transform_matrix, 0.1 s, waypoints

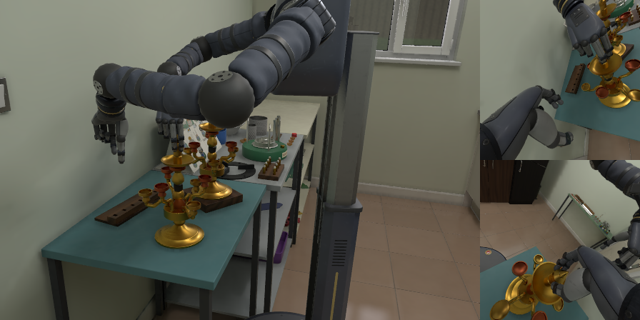R 384 22 303, -3 1 -100, -13 99 1, 22, tips 15 29 124, 24 66 125, 6 67 125, -10 43 56, -22 42 51. L 506 193 332, 0 0 -100, -38 92 0, 58, tips 15 -10 125, 23 -83 126, 6 -83 125, -10 -40 66, -22 -39 59. Base. Camera 223 1152 656, -2 -94 -33, -100 1 3
right matrix: -0.991 -0.130 -0.034 0.384 -0.130 0.992 0.007 0.022 0.033 0.011 -0.999 0.303; gripper: 0.022; thumb: 0.015 0.029 0.124; index: 0.024 0.066 0.125; middle: 0.006 0.067 0.125; ring: -0.010 0.043 0.056; little: -0.022 0.042 0.051
left matrix: -0.925 -0.381 -0.003 0.506 -0.381 0.925 0.001 0.193 0.002 0.002 -1.000 0.332; gripper: 0.058; thumb: 0.015 -0.010 0.125; index: 0.023 -0.083 0.126; middle: 0.006 -0.083 0.125; ring: -0.010 -0.040 0.066; little: -0.022 -0.039 0.059
base: 0.000 0.000 0.000

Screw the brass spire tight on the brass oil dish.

right matrix: -0.825 0.565 -0.017 0.384 0.565 0.825 0.026 0.022 0.029 0.012 -1.000 0.303; gripper: 0.007; thumb: 0.018 0.050 0.117; index: 0.023 0.055 0.123; middle: 0.005 0.057 0.121; ring: -0.010 0.041 0.057
left matrix: -0.924 -0.381 -0.003 0.507 -0.381 0.924 0.002 0.193 0.002 0.003 -1.000 0.332; index: 0.024 -0.084 0.126; ring: -0.010 -0.041 0.065; little: -0.021 -0.039 0.059
base: 0.000 0.000 -0.001
